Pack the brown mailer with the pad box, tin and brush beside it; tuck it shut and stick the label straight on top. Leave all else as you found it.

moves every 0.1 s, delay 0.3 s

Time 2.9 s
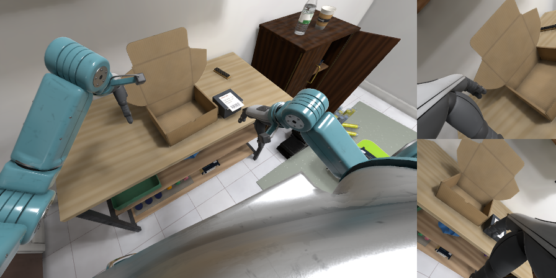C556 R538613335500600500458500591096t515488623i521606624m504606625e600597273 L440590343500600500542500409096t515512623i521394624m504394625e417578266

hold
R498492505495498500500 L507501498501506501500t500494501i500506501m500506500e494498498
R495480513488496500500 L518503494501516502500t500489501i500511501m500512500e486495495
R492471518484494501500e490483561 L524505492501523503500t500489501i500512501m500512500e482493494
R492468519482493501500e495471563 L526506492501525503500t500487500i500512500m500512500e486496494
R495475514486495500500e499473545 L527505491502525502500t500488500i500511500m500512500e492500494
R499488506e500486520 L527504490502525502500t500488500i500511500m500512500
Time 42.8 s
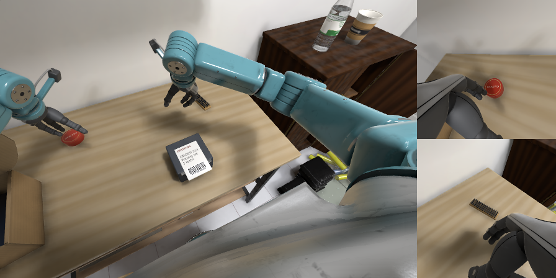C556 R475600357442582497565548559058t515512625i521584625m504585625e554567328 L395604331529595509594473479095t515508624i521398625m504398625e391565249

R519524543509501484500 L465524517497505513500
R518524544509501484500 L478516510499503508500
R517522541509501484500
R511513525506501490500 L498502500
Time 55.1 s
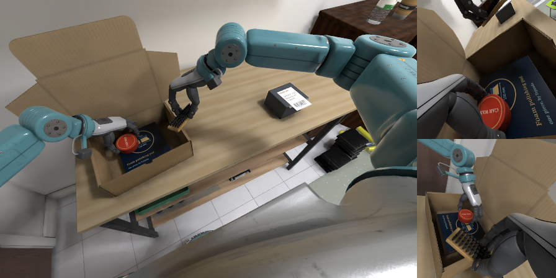C556 R483592338490597476408500540026t515524625i521565626m504566625e582549329 L432619329500600500445500417067t515493625i521411625m505412625e389567245

R476506490 L496455488503494494500
R473509488e476504504 L492452481506489490500
R471511486e473505503 L488453475507485486500
R469514485e471507502 L482454473508482483500
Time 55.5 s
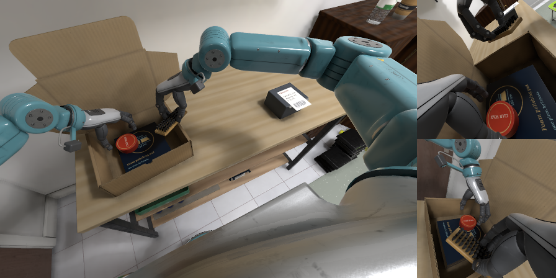C556 R474593335489596475408500539026t515524625i521565626m504566625e574550331 L432607328502600500446501416080t515500625i521405625m504405625e386562244

R469519486 L478454475508480482500
R474526489501501500500 L475455479506480481500
R481531492 L473454483505480481500
R490534496t501511497i500491497 L472454488505479481500
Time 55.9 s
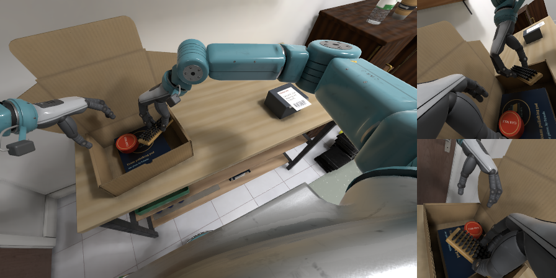C556 R464596330489596475408500539026t515524625i521565626m504566625e562553332 L428589321516598511463516409081t515501625i521405625m504405625e377557227

R497534499t501510498i500492498 L471454493505479481500
R500529500 L472454499505479481500e498483479
R500521501 L473454505505480482500
R500511501 L475454513505481483500
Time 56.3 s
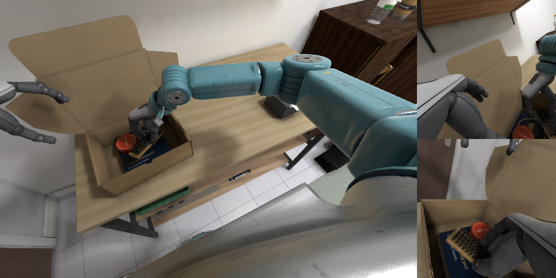C556 R453610326489596476408500540026t515524625i521565626m504566625e554560331 L417566312538587530503531405081t515501625i521405625m504405625e373550209

L479458517504483485500
R501503500t501512497 L488474512503489491500
Rt501514497i499492498m501498500 L496490505
Rt501515496i499491497 L499499501500499499500
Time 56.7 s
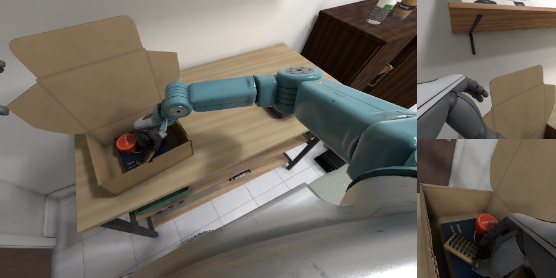C556 R453618326489597476408499540026t515524625i522564626m504565625e553564329 L405546315548573549539532414081t515501625i521405625m504405625e373545205

hold
Rt501511498i500493498 L502500503t500498500i500503500m500503500
R501502500t500504500i500498500m500499500 L512492518t500492500i500509500m500508500
R501501500t500499500i500501500m500501500 L522485534t500489500i500512500m500512500
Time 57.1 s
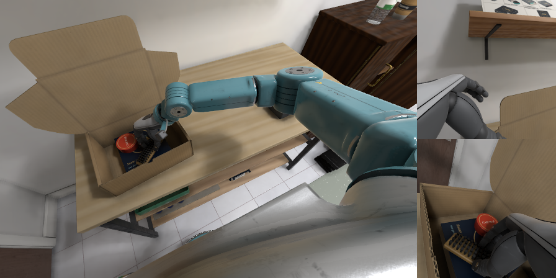C556 R453619326489597477408499540026t515524625i521564626m504565625e553564329 L402539318549568555550530419081t515501625i521405625m504405625e373545208

Rt500499500i500502500m500502500 L530484541t500489500i500512500m500512500
R501500500t500498500i500502500m500503500 L535488540t500490500i500512500m500512500
R500497500t500498500i500503500m500503500 L538493538t500490500i500511500m500512500e515497550
R500494500t500495500i500507500m500506501 L538496535t500490500i500505500m500505500
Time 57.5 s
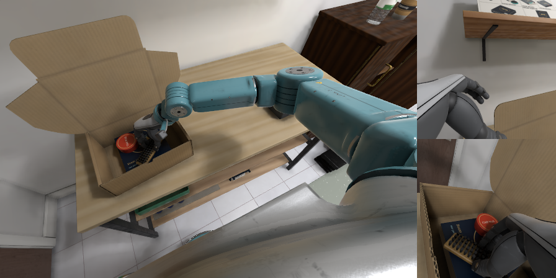C556 R453619326489597477408499540027t515523625i522564626m504565625e553564329 L407536325549568555550530419067t515495625i521413625m504412625e373546218

R500488500t500493500i500512500m500510501 L524498521t500497500
R501480500t500495500 L509500507501500500500t501498499i500504499m500502499
R501471498500501501500t500498500i500506500 Li500502500m500502500
R504467496499503502500e508484505 Lt500498500m500501500
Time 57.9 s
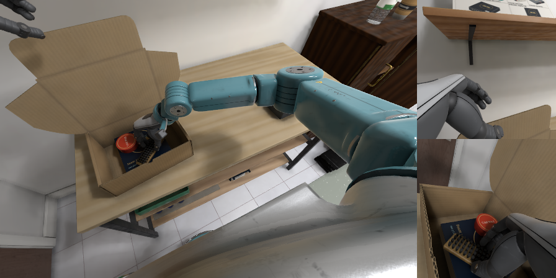C556 R453618326489597476408500540034t515520625i522568626m504569625e553564329 L423532342549568555550530418042t515483625i521426625m504426625e380545240

R509469493498506505500 Lt500493500i500503500m500501500
R514474488496510507500 Lt500501500i499500500m500501500
R519483483495514510500 Lt500496500i500503500m500503500
R521491481494517511500 Lt500501500i500499500m500501500
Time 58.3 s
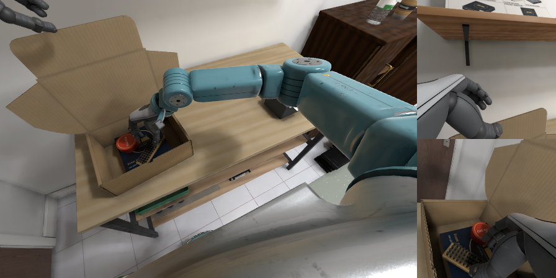C556 R454607325487596476409498542048t515515625i522578626m504578626e555559331 L425532343549567555550530419039t515481624i521428625m504427625e381545243

R521498480493519512500
R519503482492521512500 Li500498500m500499500
R517509484492522511500
R514512487493521510500
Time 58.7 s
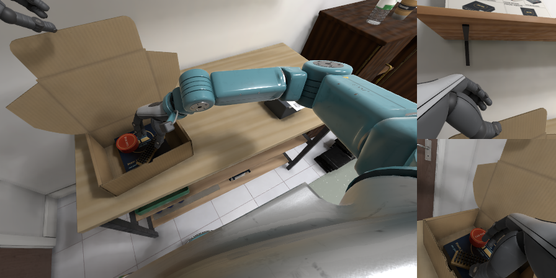C556 R461599319470592474420490559047t515516625i522578626m504578626e567562329 L425532343549567555550530419033t515478624i521430625m504429625e381545242

R508509493496514507500
R503504498
hold
hold
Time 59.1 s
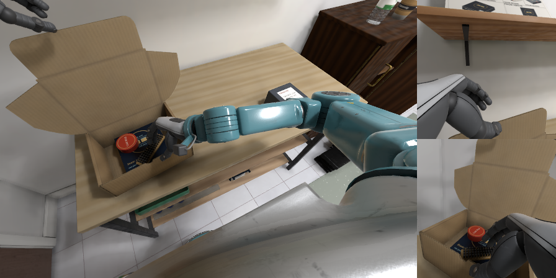C556 R467601312448582478444486582047t515516625i522578626m504578626e577576320 L425532343549567555550530419036t515478624i521428625m504428625e381545242

hold
hold
hold
R501500500
hold
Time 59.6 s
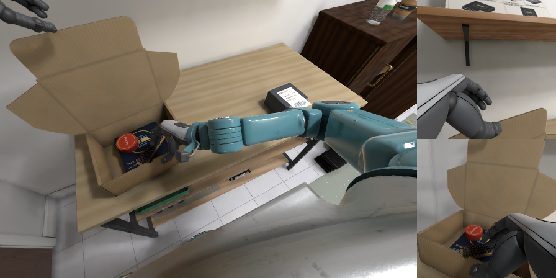C556 R468602311445581480448486584047t515516625i522578626m504578626e578578318 L425532343549567555550530419036t515478624i521428625m504428625e381545242

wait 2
R500509500t500507500i500494500m500494500 L500509500t500495500i500505500m500505500
R500518500500500499500e501504498 L500518500500499501500
R500522500t500507500i500494500m500494500 L500522500m500505500
R500519501t500506500i500494500m500494500 L500519500t500496500i500505500m500505500
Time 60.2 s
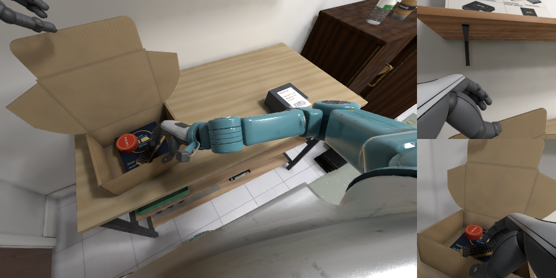C556 R468602311445581480448486584047t515516625i522578626m504578626e578578318 L425532343549567555550530419036t515478624i521428625m504428625e381545242

R500515500t500505500i500494500m500494500 L500514500i500505500m500505500
R500510500t500505500i500493500m500494500 L501509500t500497500i500505500m500505500
Rt500506500i500493500m500494500 L500504500t500496500i500505500m500505500
R500501500t500506500i500493500m500494500 Li500505500m500505500
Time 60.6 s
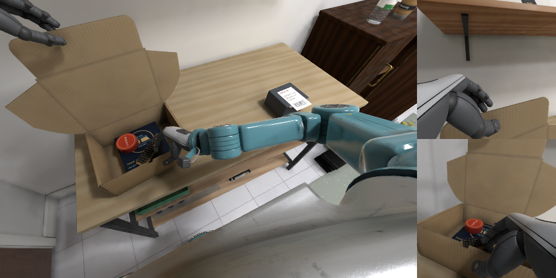C556 R468610311445581480448486584033t515523625i522571626m504571626e579580316 L425540343548568556550531419025t516473624i521433625m504434625e381549240

Rt500506499i500493499m500494499 Lt499496500i500505500m500505500
Rt500506499i500493499m500494499 Lt499496500i500505500m500505500
Rt500505500i500494500m500494500 Lt500496500i500505500m500505500
Lt500496500i500505500m500505500
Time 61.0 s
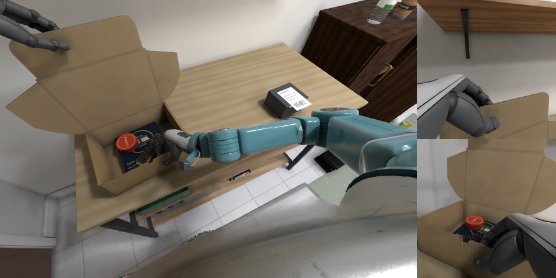C556 R468612311445581480448486584018t516530625i522563626m504563626e579581315 L425542343548568556550531419015t516469624i521440625m504440625e381551240

Rt499504500i500495500m500495500 Lt500496500i500506500m500505500
Rt499505500i500495500m500494500 Lt500496500
Rt500506500 Lt500499500i500502499m500501500
Rt500503499i499497498m500500499 Lt501494498i499505498m500501499
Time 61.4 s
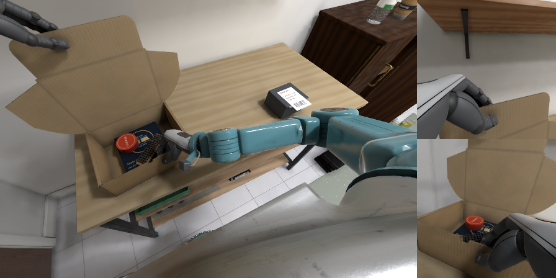C556 R468612311445581480448486584006t516536625i522556626m504556626e579582315 L425542343548568556550531419004t515465624i521445626m504446625e381551240

Rt501508497i499493497m500499498 Lt501488496i499509496m500503498
Rt502514494i498490495m500497497 Lt502484494i499511495m500504497
Rt502516493i499488495m500495497 L500500499502500501500t501486495
Rt502515494m500495498 L502501497507500504500t501485494i499512495m500504498
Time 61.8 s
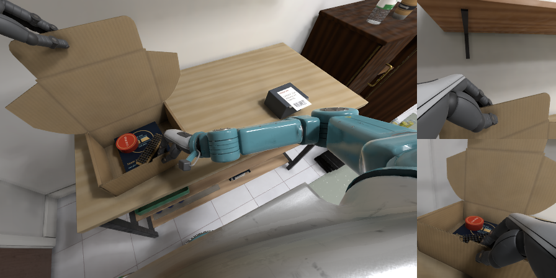C556 R468612311445581480448486584000t515538625i522553626m504552626e579581315 L425542343548568556550531419001t515464625i521447626m504449625e381551240

L503501494513500508500t501486495
L504502493515500510500
Rt501515495 L505502492516500510500
L506504491516500510500e501519486
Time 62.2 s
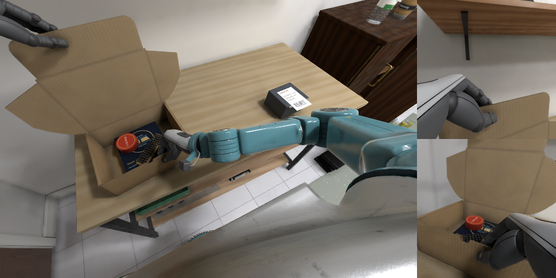C556 R468613311445581480448486584000t515540624i522553626m504552625e579582315 L425543343546566559549535421000t516462624i521447625m504450624e380552239

L507505490516500510500e502521485
L507508489516500510500
L507510489516500510500
L507513490516500510500t498486495m501502499
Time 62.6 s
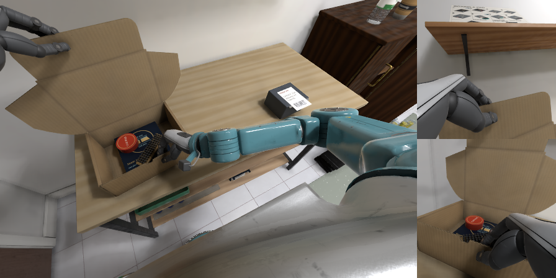C556 R468613311445581480448486584000t515539624i522553626m504552625e579582315 L427543340537557573543559432000t517462624i521446626m504451624e380560233

L507516491516500510500
L507520491516500510500
L506522493516500510500t497489496
L505524495516500510500
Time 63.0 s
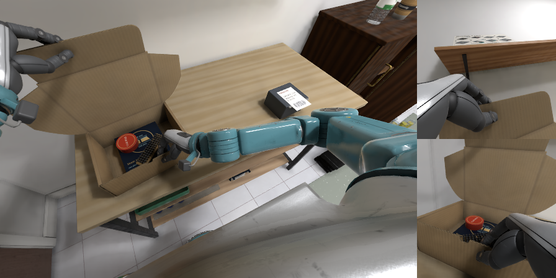C556 R468613311445581480448486584000t515540624i522553626m504552625e579582315 L430544335530543585532579448000t518461624i521445626m504451624e383571227

L504524497516500510500t496491496i498517493m500506497
L503524499515500510500
L502526501514499510500
L499528502513499509500t499489496i501514495
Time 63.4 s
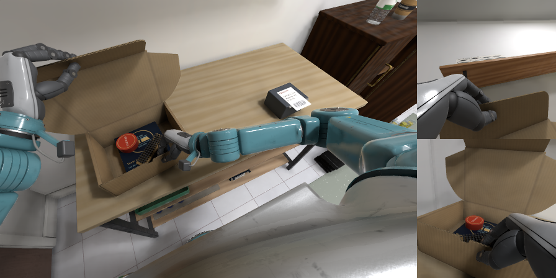C556 R468613311445581480448486584000t515540624i522553626m504552625e579582315 L432550331526525593519593470000t517459623i521445626m504448625e394589220

L499528501513499509500
L499518501509500506500
L499509501504500502500t501486495i500509496m501508496
hold
